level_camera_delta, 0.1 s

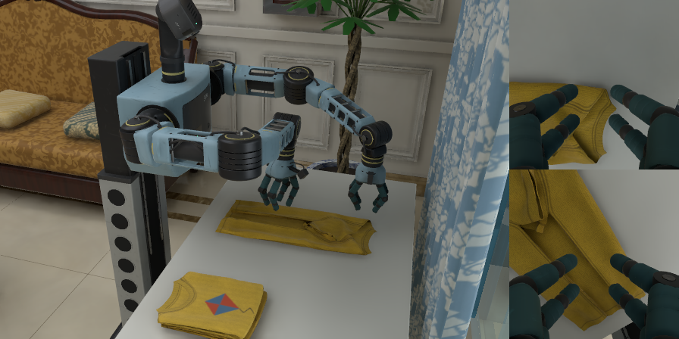R 66 758 1221, -8 99 -11, -74 -13 -66, 33, tips 19 -25 131, 19 24 131, -19 24 131, -19 -25 131. L 328 797 1270, 0 100 0, 97 0 -24, 32, tips 18 24 131, 19 -24 131, -19 -24 131, -19 25 131. Base. Camera 1623, 0 47 88, 100 0 0

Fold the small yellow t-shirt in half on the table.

R531497475501518498501t501499500i500499500m500500500r500500500 L500500500500500500499t500500500i500500500m500500500r500500500 B500500500
